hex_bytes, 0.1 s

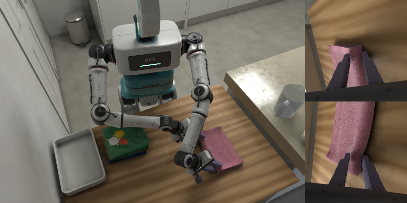R 228 1124 654, 72 69 9, -65 71 -27, 30. L 286 1124 493, 69 70 18, -65 71 -27, 31. Base. Camera 1952, -2 78 63, 100 2 0

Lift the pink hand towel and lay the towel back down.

807803806800800800CD08098007FD800800800CC4800800800
